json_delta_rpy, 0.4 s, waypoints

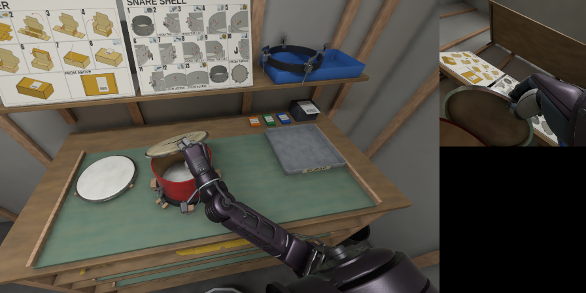R 501 -67 248, 94 13 -31, 30 4 95, 0, tips 13 36 102, 19 44 105, 6 45 104, -8 34 50, -18 33 45. Base. Head -22 46. Camera 125 -32 623, 65 -26 -72, -37 -93 0

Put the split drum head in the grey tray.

{"arm": {"position": {"x": -3.4, "y": -0.4, "z": 55.0}, "rotation": {"roll": -0.1, "pitch": 0.8, "yaw": 0.0}, "thumb": {"thumb_x": 4.1, "thumb_y": 29.1, "thumb_z": -17.8}, "index": {"index_x": -3.6, "index_y": -20.0, "index_z": -10.8}, "middle": {"middle_x": -2.0, "middle_y": -17.0, "middle_z": -11.0}, "ring": {"ring_x": 0.0, "ring_y": 0.6, "ring_z": -1.5}, "little": {"little_x": -0.1, "little_y": 1.0, "little_z": -1.2}}, "base": {"forward": 0.1, "left": 0.1, "turn_left": 0.0}, "head": {"pan": 0.1, "tilt": 0.0}}
